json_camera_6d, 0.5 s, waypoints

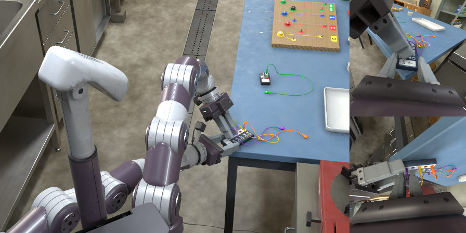R 178 52 1757, 50 85 16, 67 -49 56, 14. L 170 81 1758, 76 -21 61, 62 50 -60, 49. Camera 1216, -2 -76 -65
{"right": {"position": [0.178, 0.052, 1.757], "rotation": [-0.559, 0.169, 0.812, 0.665, -0.493, 0.561], "gripper": 0.014}, "left": {"position": [0.170, 0.081, 1.758], "rotation": [0.175, -0.842, -0.510, 0.624, 0.495, -0.605], "gripper": 0.049}}

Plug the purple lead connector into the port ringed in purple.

{"right": {"position": [0.177, 0.045, 1.755], "rotation": [-0.563, 0.179, 0.807, 0.660, -0.490, 0.569], "gripper": 0.010}, "left": {"position": [0.168, 0.092, 1.764], "rotation": [0.196, -0.850, -0.490, 0.623, 0.493, -0.607], "gripper": 0.039}}
